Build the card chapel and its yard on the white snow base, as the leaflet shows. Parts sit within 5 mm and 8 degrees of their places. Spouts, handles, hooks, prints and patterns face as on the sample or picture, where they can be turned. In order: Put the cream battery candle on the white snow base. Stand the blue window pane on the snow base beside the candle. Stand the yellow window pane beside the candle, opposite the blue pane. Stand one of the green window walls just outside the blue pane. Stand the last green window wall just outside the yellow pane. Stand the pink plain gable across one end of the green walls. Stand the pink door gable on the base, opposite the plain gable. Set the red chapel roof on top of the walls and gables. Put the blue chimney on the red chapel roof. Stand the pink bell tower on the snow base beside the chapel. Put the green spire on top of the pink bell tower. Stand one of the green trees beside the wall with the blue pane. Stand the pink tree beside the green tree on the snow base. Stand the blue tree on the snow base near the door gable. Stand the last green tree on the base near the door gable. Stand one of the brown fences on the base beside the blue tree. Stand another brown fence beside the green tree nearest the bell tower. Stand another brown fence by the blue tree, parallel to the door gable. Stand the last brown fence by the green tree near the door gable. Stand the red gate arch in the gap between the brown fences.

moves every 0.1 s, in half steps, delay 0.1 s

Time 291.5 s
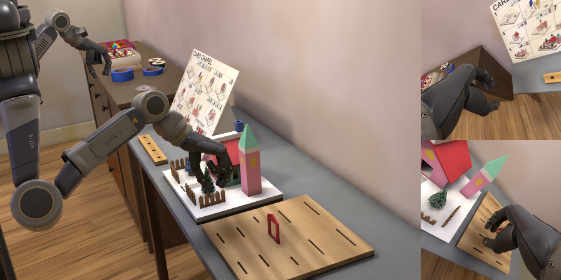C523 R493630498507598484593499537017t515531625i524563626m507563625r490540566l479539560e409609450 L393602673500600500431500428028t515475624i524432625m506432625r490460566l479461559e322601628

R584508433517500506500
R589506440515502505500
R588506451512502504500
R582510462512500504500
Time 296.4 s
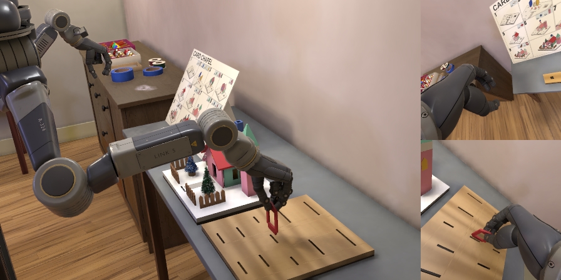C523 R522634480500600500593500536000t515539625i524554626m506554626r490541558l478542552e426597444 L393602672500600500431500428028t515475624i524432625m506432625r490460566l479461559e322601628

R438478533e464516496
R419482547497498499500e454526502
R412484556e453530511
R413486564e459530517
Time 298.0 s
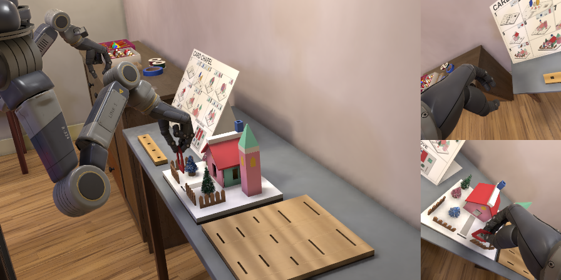C523 R469624542504600494593499537000t515539625i524554626m506554626r490541558l478542552e425612468 L393602673500600500431500428028t515475624i524432625m506432625r490460566l479461559e322601628

R492564520e470514500
R497550503
R497532499i498494498r500501500
R499516498
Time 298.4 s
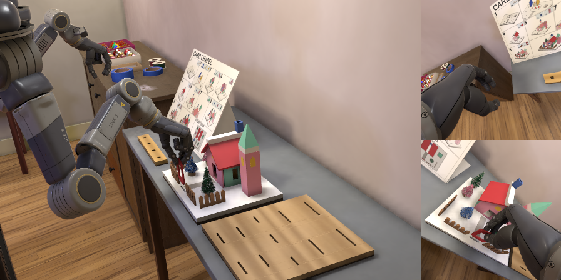C523 R467635547504600494593498537000t515539625i524554626m506554626r490541558l478542552e422614470 L393602672500600500431500428028t515475624i524432625m506432625r490460566l479461559e322601628

hold
hold
hold
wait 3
R501498496
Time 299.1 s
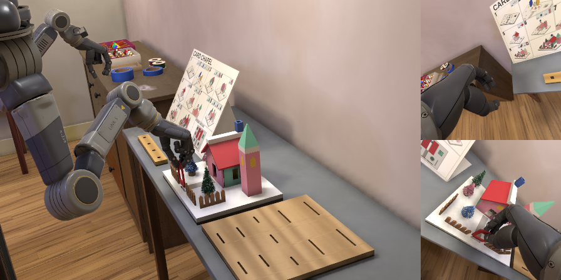C523 R468637547504600494593498538000t515539625i523554626m506554626r490542558l478542552e420615469 L393602673500600500431500428028t515475624i524432625m506432625r490460566l479461559e322601628

hold
hold
hold
R499506498
R499510498
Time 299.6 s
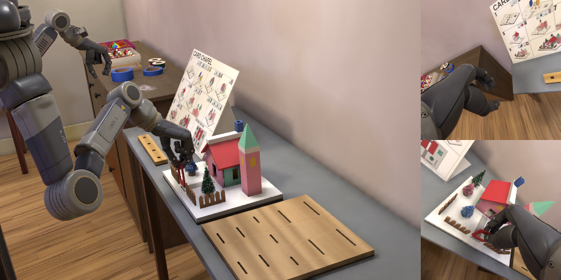C523 R468637547505600494593498538000t515539625i523554626m506554626r490542558l478542552e420614469 L393602673500600500431500428028t515475624i524432625m506432625r490460566l479461559e322601628

R499510498
R497506499
R497504499
R499504498
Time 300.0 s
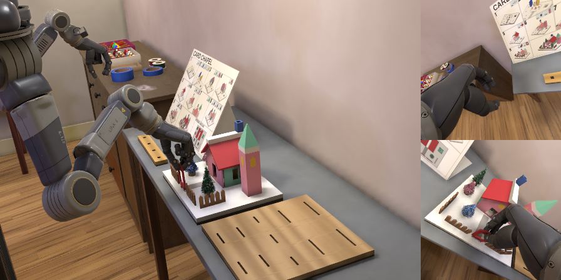C523 R468639547505600494593498538000t515539625i523554626m506554626r490542558l478542552e419615469 L393602673500600500431500428028t515475624i524432625m506432625r490460566l479461559e322601628

R499504498
R497502499503500501500
R499504496507500502500
R501504491510500505500
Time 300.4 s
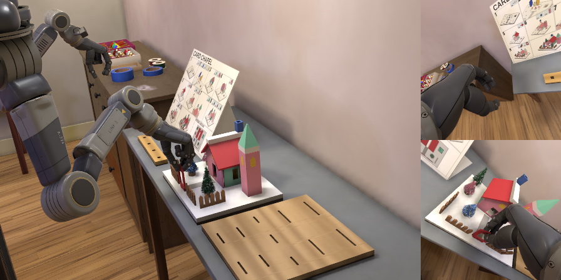C523 R468639547504600495593498537000t515539625i523554626m506554626r490542558l478542552e419615469 L393602673500600500431500428028t515475624i524432625m506432625r490460566l479461559e322601628

R502504489510500505500
R501506491507500502500
hold
R501502497501500502500
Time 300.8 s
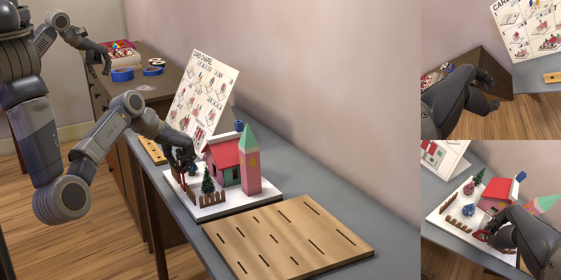C523 R468640546502600501593498537000t515539625i523554626m506554626r490542558l478542552e415615465 L393602672500600500431500428028t515475624i524432625m506432625r490460566l479461559e322601628

hold
hold
R499504496t501510497
R499508496501500497500r500501499
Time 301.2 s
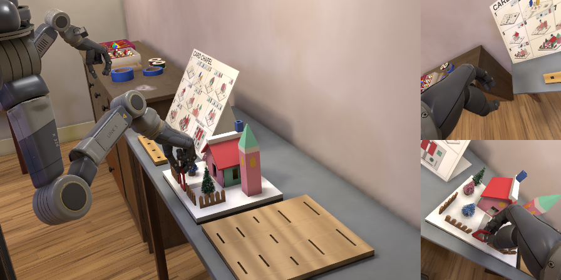C523 R468640546501600501593499537000t515539625i523554626m506554626r490542558l478542552e416615465 L393602673500600500431500428028t515475624i524432625m506432625r490460566l479461559e322601628

R499510498t501511496l500500499
R499510498
R499508498
hold
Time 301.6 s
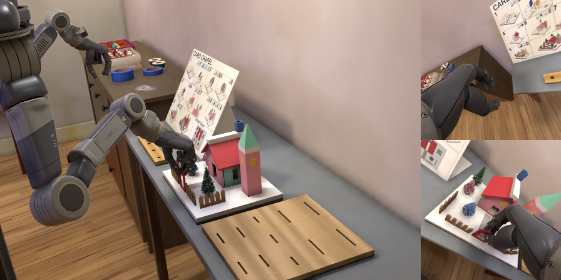C523 R468642546502600502593497537000t515539624i523554626m506554626r490543557l478542551e415615464 L393602673500600500431500428028t515475624i524432625m506432625r490460566l479461559e322601628

hold
R499502496t501505499i500497499m500498499
R499500496t501500500i500499500m500499500
R499500498t500499500i500502500m500501500
R499498498t500498500i500503500m500503500
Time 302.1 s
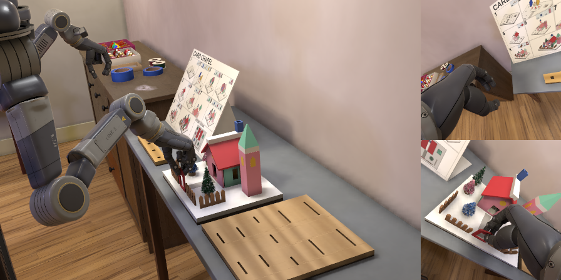C523 R468642545502600502593497537001t515538625i524554626m506554626r490543557l478542551e415615464 L393602673500600500431500428028t515475624i524432625m506432625r490460566l479461559e322601628

Rt500497500i500505500m500504500
R499496498t500494500i499507500m500507500r500499502l500499501
Rt500496500i500505500r500498503l500499504
Ri500503499r500499503l500499503
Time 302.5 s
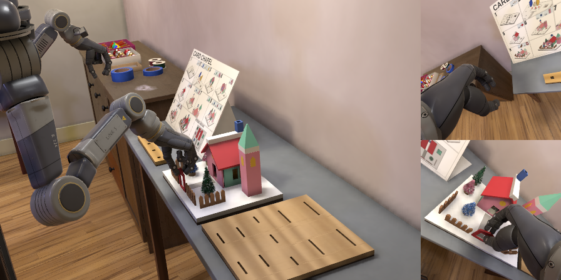C523 R468641545502600502593497537012t515533625i523560626m506560626r490542558l478541552e415615465 L393602673500600500431500428028t515475624i524432625m506432625r490460566l479461559e322601628

Rr500497504l501499505
Rr500498504
R499498498l501499504
R499488498m500499499r500500502
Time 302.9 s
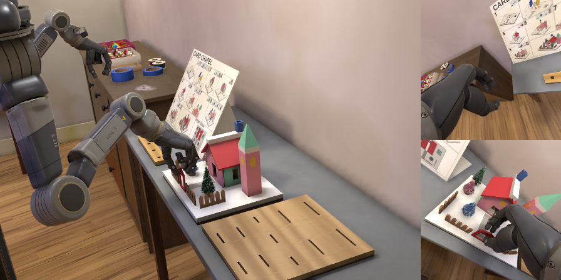C523 R468641546502600502593497537015t515532625i523562625m506562626r490539563l478540557e415615465 L393602673500600500431500428028t515475624i524432625m506432625r490460566l479461559e322601628

R497474497r500500502
R494452496l500500501
R490436489
R471438466r500501501e499494485
